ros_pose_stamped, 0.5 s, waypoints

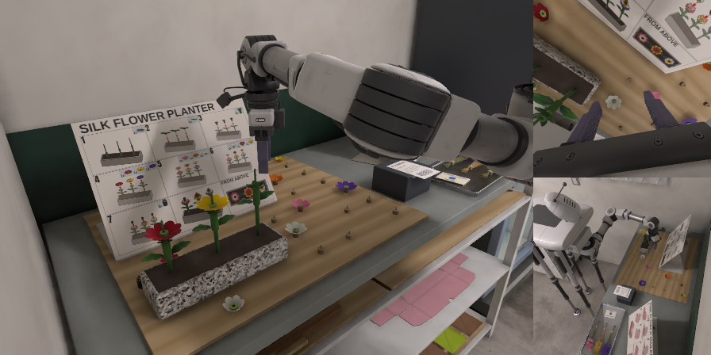R 655 270 174, 0 0 -100, 77 -64 0, 66. Base. Camera 73 671 443, 75 -52 -40, -58 -81 -4
pose: {position: {x: 0.6552, y: 0.2699, z: 0.1739}, orientation: {x: -0.904, y: -0.427, z: 0.000, w: 0.000}}
gripper: {position: 0.0659}
base: {forward: 0.0000, left: 0.0000, turn_left: 0.000}

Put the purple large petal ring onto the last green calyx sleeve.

pose: {position: {x: 0.6722, y: 0.0885, z: 0.1237}, orientation: {x: -0.904, y: -0.427, z: -0.001, w: -0.001}}
base: {forward: 0.0000, left: 0.0001, turn_left: 0.000}
